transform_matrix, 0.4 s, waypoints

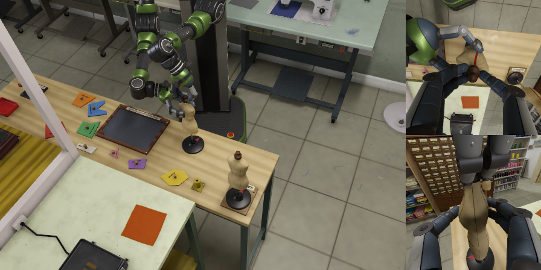R 688 -25 240, 64 75 -17, 76 -65 0, 42, tips 0 -31 145, 12 29 146, -12 29 146. L 695 -24 307, -1 -1 -100, 40 92 -1, 17, tips 0 18 144, 12 -17 146, -12 -15 145. Base. Camera 1709 183 1338, -62 -10 -78, -5 100 -8
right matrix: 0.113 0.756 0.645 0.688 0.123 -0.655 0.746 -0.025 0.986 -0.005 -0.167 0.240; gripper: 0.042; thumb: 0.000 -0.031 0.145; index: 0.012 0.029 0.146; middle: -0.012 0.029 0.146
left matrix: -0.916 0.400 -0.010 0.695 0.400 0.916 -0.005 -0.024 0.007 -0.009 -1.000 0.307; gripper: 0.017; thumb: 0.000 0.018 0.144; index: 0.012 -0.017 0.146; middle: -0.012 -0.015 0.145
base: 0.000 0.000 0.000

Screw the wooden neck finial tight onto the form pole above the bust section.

right matrix: 0.114 0.755 0.646 0.688 0.124 -0.656 0.745 -0.025 0.986 -0.005 -0.168 0.239; gripper: 0.028; thumb: 0.000 0.003 0.132; index: 0.012 0.000 0.136; middle: -0.012 0.002 0.137
left matrix: -0.110 0.994 -0.005 0.695 0.994 0.110 0.007 -0.024 0.008 -0.004 -1.000 0.308; gripper: 0.001; thumb: 0.000 -0.003 0.135; index: 0.012 0.001 0.139; middle: -0.012 -0.001 0.140
